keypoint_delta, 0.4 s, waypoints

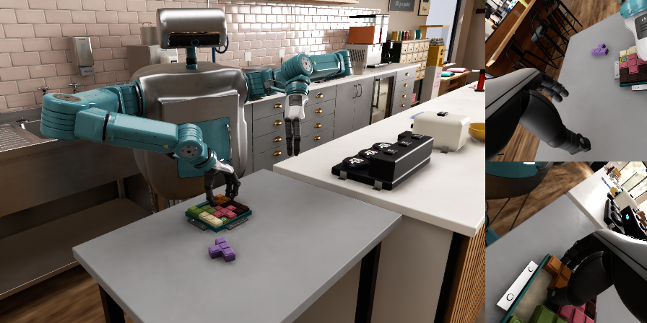R -71 442 891, 0 100 0, 71 0 70, 45, tips 15 16 125, 21 75 125, 4 76 125. L 127 296 914, 0 100 -1, 8 1 100, 78, tips 15 0 124, 21 -93 125, 4 -93 125. Camera 470, -1 35 94, 100 2 0

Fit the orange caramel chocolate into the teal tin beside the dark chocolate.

R500500500494500494506500506t500497500i500505500m500505500 L500500500500500505500500496t500500500i500500500m500500500
